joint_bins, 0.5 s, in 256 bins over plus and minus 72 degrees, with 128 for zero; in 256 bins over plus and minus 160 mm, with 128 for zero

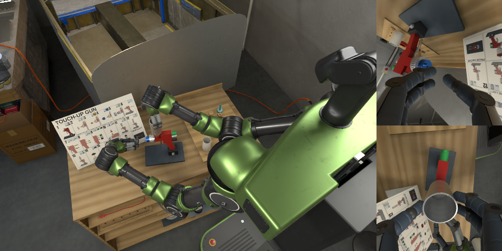R joints -45 53 65 -31 -92 -134, 605 226 1188, -1 0 -100, -99 16 1, 44, tips 0 -31 145, 12 30 146, -12 31 146. L joints 32 21 88 44 -75 -155, 633 345 1075, 27 -80 -54, 86 45 -25, 11, tips 0 15 146, 12 -13 146, -12 -13 147. Torso joints 736. Base. Camera -84 457 2066, 52 -32 -79, -53 -85 -1

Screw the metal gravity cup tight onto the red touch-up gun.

127 147 88 116 102 193 60 128 128 128 128 128 128 128 128 128 128 128 128 128 128 128 23 128 128 128 128 128 128 128 128 128 128 128 128 128
